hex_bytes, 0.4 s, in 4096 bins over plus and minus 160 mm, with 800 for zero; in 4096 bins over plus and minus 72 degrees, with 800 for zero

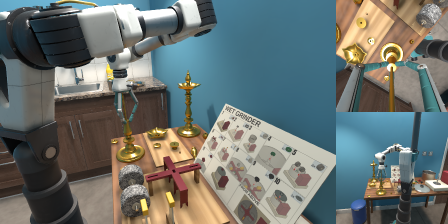R -212 323 782, -1 100 0, -91 -1 -41, 23, tips 0 -17 200, 14 8 199, -17 9 200. Base. Camera 509, -2 35 94, 100 5 0

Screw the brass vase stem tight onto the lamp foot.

7F980D8038047FEB30F468007E88048008008007F380D800800800800
